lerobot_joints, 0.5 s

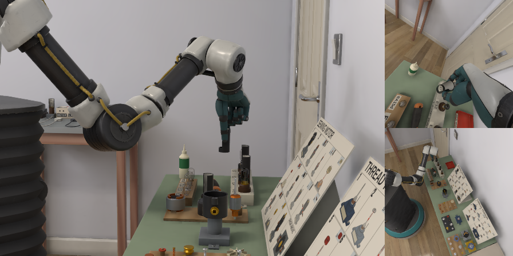R joints 38 12 96 32 -94 -26, 588 -237 125, 0 0 -100, 82 57 0, 11, tips 15 30 124, 16 67 125, 7 44 64, -10 42 58, -21 41 53. Torso joints 249. Base. Camera -418 -1202 357, 67 73 -15, 74 -68 1
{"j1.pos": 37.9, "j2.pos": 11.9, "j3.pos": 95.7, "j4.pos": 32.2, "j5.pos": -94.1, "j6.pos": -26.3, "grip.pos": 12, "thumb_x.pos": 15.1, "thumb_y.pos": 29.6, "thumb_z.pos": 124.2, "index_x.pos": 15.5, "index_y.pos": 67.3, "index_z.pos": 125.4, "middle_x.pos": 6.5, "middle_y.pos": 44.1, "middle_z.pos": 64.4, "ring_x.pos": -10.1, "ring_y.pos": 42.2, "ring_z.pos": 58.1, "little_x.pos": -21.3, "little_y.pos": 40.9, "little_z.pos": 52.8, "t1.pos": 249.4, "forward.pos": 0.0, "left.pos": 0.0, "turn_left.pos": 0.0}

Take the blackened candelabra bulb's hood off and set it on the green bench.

{"j1.pos": 33.5, "j2.pos": 6.0, "j3.pos": 92.1, "j4.pos": 26.6, "j5.pos": -87.2, "j6.pos": -30.3, "grip.pos": 0, "thumb_x.pos": 15.3, "thumb_y.pos": 35.6, "thumb_z.pos": 122.9, "index_x.pos": 16.2, "index_y.pos": 61.9, "index_z.pos": 124.2, "middle_x.pos": 6.5, "middle_y.pos": 44.1, "middle_z.pos": 65.4, "ring_x.pos": -10.3, "ring_y.pos": 42.2, "ring_z.pos": 57.8, "little_x.pos": -20.9, "little_y.pos": 40.8, "little_z.pos": 53.1, "t1.pos": 249.4, "forward.pos": 0.1, "left.pos": -0.1, "turn_left.pos": 0.0}
